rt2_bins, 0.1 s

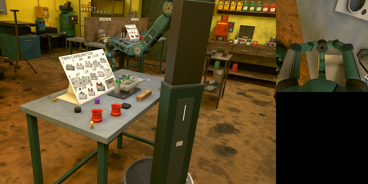R 555 251 89, 1 0 -100, -98 -19 -1, 30, tips 0 -23 152, 21 12 152, -21 12 152. Base. Camera -1108 758 545, 85 -41 -35, -41 -91 7

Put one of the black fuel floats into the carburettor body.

0 126 124 141 127 129 125 228 128 128 128 128 128 128 128 128 128 128 128 128
